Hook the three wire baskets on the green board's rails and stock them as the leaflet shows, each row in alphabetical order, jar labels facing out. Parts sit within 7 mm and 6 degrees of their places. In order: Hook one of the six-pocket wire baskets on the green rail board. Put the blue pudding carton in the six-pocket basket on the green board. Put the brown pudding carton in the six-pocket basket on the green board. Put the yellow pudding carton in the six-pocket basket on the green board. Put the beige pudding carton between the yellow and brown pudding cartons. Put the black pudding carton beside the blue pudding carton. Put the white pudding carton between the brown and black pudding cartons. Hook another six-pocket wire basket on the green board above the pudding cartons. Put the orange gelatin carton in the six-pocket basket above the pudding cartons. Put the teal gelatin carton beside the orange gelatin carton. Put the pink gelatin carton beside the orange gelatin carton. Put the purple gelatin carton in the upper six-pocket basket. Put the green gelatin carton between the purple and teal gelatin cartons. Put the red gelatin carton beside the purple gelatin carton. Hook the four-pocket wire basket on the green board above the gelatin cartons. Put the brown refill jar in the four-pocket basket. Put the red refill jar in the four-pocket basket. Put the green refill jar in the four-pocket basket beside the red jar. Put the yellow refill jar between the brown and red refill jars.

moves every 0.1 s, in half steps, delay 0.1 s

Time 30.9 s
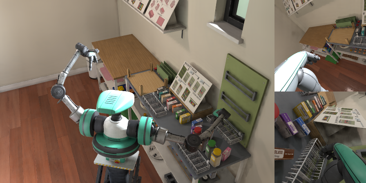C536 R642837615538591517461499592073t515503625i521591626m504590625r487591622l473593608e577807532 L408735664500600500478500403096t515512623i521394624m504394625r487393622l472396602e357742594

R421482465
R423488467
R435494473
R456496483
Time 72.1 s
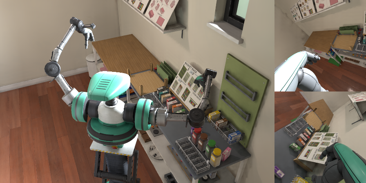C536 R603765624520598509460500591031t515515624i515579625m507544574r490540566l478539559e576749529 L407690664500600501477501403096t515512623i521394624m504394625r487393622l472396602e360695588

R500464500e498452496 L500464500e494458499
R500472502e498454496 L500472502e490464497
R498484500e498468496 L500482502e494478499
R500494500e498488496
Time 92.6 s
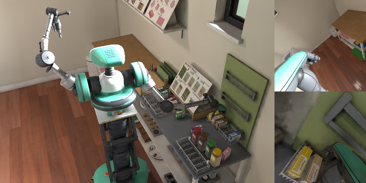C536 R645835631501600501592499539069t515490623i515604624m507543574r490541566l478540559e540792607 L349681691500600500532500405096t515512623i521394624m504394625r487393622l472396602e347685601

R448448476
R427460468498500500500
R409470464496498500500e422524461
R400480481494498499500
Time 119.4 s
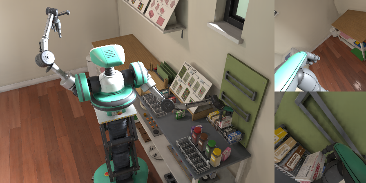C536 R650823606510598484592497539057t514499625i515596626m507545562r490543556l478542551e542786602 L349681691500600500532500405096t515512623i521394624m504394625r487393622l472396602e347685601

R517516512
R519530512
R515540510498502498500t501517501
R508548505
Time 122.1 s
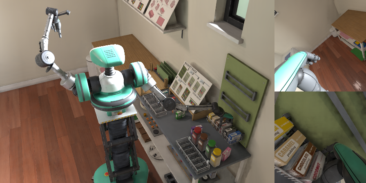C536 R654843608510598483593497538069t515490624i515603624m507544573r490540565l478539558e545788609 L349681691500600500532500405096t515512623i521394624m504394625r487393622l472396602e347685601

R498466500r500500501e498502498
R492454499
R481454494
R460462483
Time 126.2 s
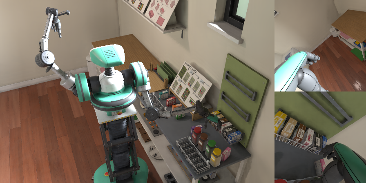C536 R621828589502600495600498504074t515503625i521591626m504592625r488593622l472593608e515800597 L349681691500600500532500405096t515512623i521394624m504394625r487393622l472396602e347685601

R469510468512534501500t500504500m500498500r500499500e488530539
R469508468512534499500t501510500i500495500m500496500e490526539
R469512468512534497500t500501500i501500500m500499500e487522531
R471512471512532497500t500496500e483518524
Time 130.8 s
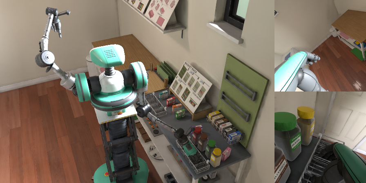C536 R592872561537591517539502408051t515513625i521579626m504578626r488579622l473586610e498816626 L349681691500600500532500405096t515512623i521394624m504394625r487393622l472396602e347685601

Rt500506499i500497499m500497499r500494500
Rt501520496i500491498m500494498r500497499l499503499
Rt502534492i500485497m500491498r500496499
Rt503537491i500483497m500491498r500495499l499502499
Rt503537490i500481496m501489498r500495499
hold
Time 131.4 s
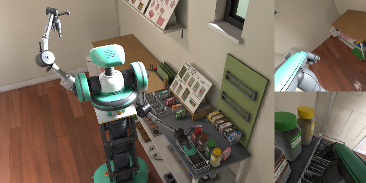C536 R592872561537591517539502408047t515515624i521576625m504577625r488577622l473585610e498816626 L349681691500600500532500405096t515512623i521394624m504394625r487393622l472396602e347685601

R500490500i499480496m500488497
R500472500m500488497
R500448502
R500424502
R504408502
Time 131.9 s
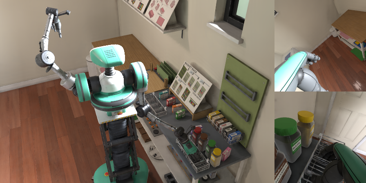C536 R592867561537591517539502408046t516515624i521576625m504577625r488577622l473585610e497816626 L349681691500600500532500405096t515512623i521394624m504394625r487393622l472396602e347685601

R509398505
R517396512
R528396519e536498498
R539402527
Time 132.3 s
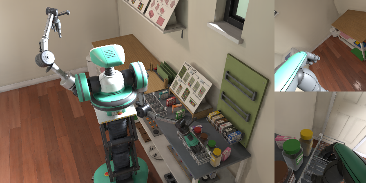C536 R594847562537591517539502408046t516515624i521576625m504576625r488577622l473585610e498816625 L349681691500600500532500405096t515512623i521394624m504394625r487393622l472396602e347685601

R546408535
R556416542
R561422547
R567430552
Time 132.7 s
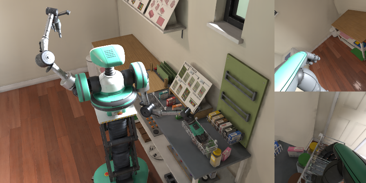C536 R604828570537591517539502408046t516515624i521576625m504576625r488577622l473585610e509815625 L349681691500600500532500405096t515512623i521394624m504394625r487393622l472396602e347685601

R570438556
R572444558t501536490
R574448561
R576450561
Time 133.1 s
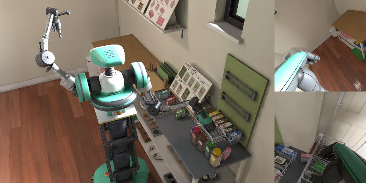C536 R618814581537591517539502408046t516515624i521576625m504576625r488577622l473585610e522811626 L349681691500600500532500405096t515512623i521394624m504394625r487393622l472396602e347685601

R576450561
R576452561
R578456561
R576462557
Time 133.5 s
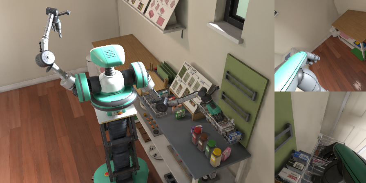C536 R635804594536592517539502408046t515515624i521576625m504576625r488577622l473585610e536803628 L349681691500600500532500405096t515512623i521394624m504394625r487393622l472396602e347685601

R575472553
R564486543
R549498532
R532504518
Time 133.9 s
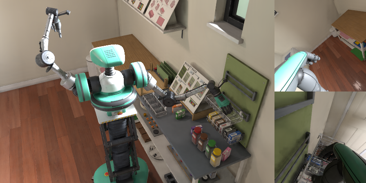C536 R651799605536592517539502408046t515515624i521576625m504576625r488577622l473585610e548794632 L349681691500600500532500405096t515512623i521394624m504394625r487393622l472396602e347685601

hold
hold
R498496500
hold
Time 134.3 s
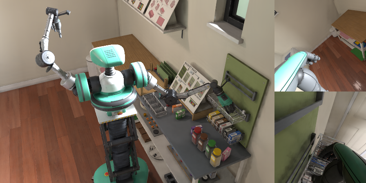C536 R655799607537592517539501408046t515515624i521576625m504576625r488577622l473586610e550792632 L349681691500600500532500405096t515512623i521394624m504394625r487393622l472396602e347685601

R504498502
R511500505500500502500
R517502506
R519502506500498502500
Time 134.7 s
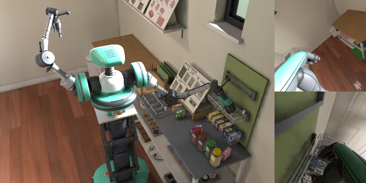C536 R656800608536592517539501408046t515515624i521576625m504576625r488577622l473586610e551791633 L349681691500600500532500405096t515512623i521394624m504394625r487393622l472396602e347685601

R515502506
R511500505
R508502503
hold
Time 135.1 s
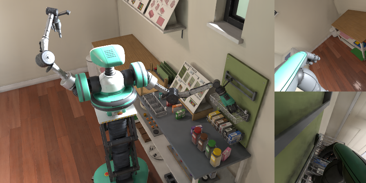C536 R660801609535592517540502408046t515515624i521576625m504576625r488577622l473586610e553788633 L349681691500600500532500405096t515512623i521394624m504394625r487393622l472396602e347685601

hold
hold
R500502500
R502508500
R502514500
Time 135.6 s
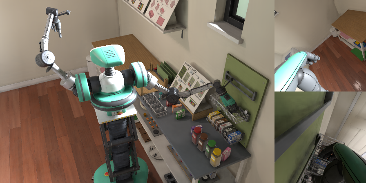C536 R660801609535592517540502408046t515515624i521576625m504576625r488577622l473586610e554788633 L349681691500600500532500405096t515512623i521394624m504394625r487393622l472396602e347685601

R502516500498500500500
R502518500
R502518500
R500518500
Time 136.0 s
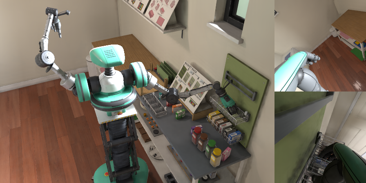C536 R661805609536592516540501408046t515515624i521576625m504576625r488577622l473587610e553788633 L349681691500600500532500405096t515512623i521394624m504394625r487393622l472396602e347685601

R500516500
hold
hold
hold
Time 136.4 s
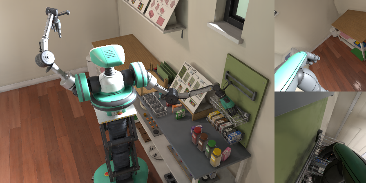C536 R660807609536592516540501408046t515515624i521576625m504577625r487577622l473587610e552789633 L349681691500600500532500405096t515512623i521394624m504394625r487393622l472396602e347685601

hold
R502504502t500519497i500490499m500494499r500497500l500501500
Rt501500500i500500501m500499500r500500501l500499500
Rt500499500i500501500m500501500r500501500l500501500
Rt500499500i500501500m500501500r500502499l500502499
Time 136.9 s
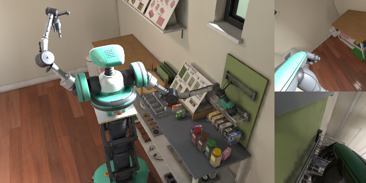C536 R660807609536592516540501408049t515513624i521578626m504578626r487578622l473586610e552789633 L349681691500600500532500405096t515512623i521394624m504394625r487393622l472396602e347685601

Rt500499500i500502500m500502500r500502499
Rt500498500i500502500m500503500r500503500l500503499
R500500500t500493499i500508499m500508499r500508500l500509497
Rt500489500i500512500m500512500r500512500l499512495
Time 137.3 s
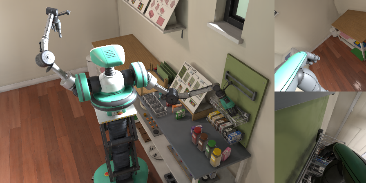C536 R661808610535592516540501408054t515511624i521580626m504581626r487581622l473590609e552789633 L349681691500600500532500405096t515512623i521394624m504394625r487393622l472396602e347685601

Rt500492500i500509500m500509500r500509500
Rl500504498
Rl500501499
hold
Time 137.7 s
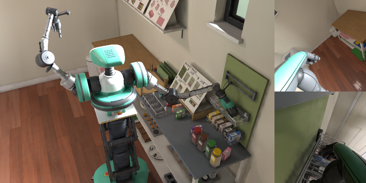C536 R661808609535592516540501408073t515502624i521591626m503591625r487591622l472599605e552789633 L349681691500600500532500405096t515512623i521394624m504394625r487393622l472396602e347685601

R500490500t500501500l500499501
R498472500l499499500
R496454500l499499501
R496442500l500498501
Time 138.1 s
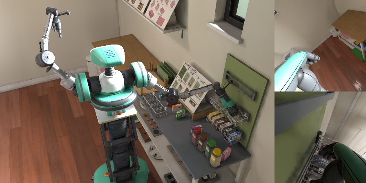C536 R661804609536592516540501408073t515503624i521591626m503591625r487591622l472596606e553789633 L349681691500600500532500405096t515512623i521394624m504394625r487393622l472396602e347685601

R492438499l501496502e511484491
R485444494l500497501
R465456486l500498501
R444466478
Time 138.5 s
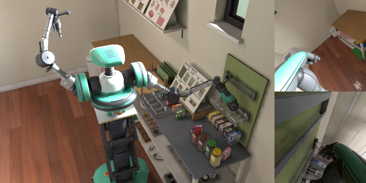C536 R658792608536592516540501408073t515503624i521591626m503591625r487591622l473592608e555786632 L349681691500600500532500405096t515512623i521394624m504394625r487393622l472396602e347685601

R429476470
R421484465
R423490467
R435492473
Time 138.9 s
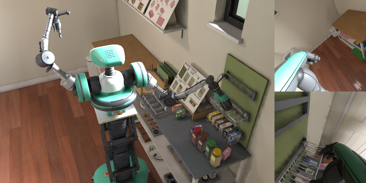C536 R643787602536592516540500408073t515503624i521591626m503591625r487591622l472592608e549793630 L349681691500600500532500405096t515512623i521394624m504394625r487393622l472396602e347685601

R456496481
R479500492
hold
hold
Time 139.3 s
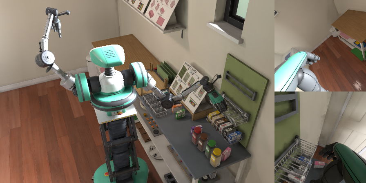C536 R635786599536592516540501408073t515503624i521591626m503591625r487591622l472592608e545797629 L349681691500600500532500405096t515512623i521394624m504394625r487393622l472396602e347685601

hold
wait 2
Rt500498500i500502500m500494499r500499500
Rt500494500i498507500m501477491r500484497l501493502
Rt500489500i496512499m502458470r501462482l504468499
